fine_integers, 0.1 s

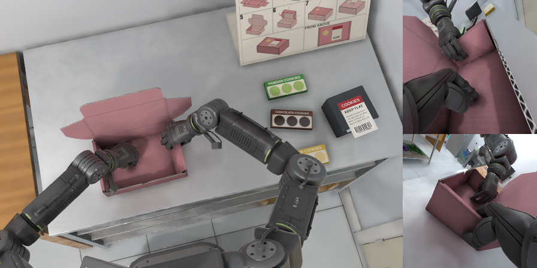R 472 -111 32, 1 6 -100, -2 100 6, 18, tips 13 30 102, 17 61 104, 4 62 103, -11 61 101, -23 59 92. L 455 35 14, 0 -1 -100, -45 89 -1, 0, tips 12 -40 97, 20 -38 104, 3 -38 103, -10 -42 102, -23 -43 92. Base. Camera 83 -89 1402, 28 -7 -96, -23 -97 0
47212,-11059,3206,-305,31319,993,1834,1300,3032,10216,1691,6099,10443,366,6153,10347,-1069,6123,10129,-2301,5927,9178,45491,3527,1374,-7348,30536,-182,0,1200,-4010,9736,2008,-3818,10422,337,-3827,10335,-1020,-4190,10212,-2273,-4334,9153,0,0,0

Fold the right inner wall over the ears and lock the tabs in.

47201,-11417,2860,-206,31392,778,373,1705,5681,8706,1717,4152,9923,382,5309,10247,-1042,5679,10057,-2296,5801,9170,45409,3571,675,-7335,30574,-33,0,793,-3574,9873,2281,-4467,10639,321,-4063,10458,-1020,-4186,10214,-2264,-4330,9153,2,1,0
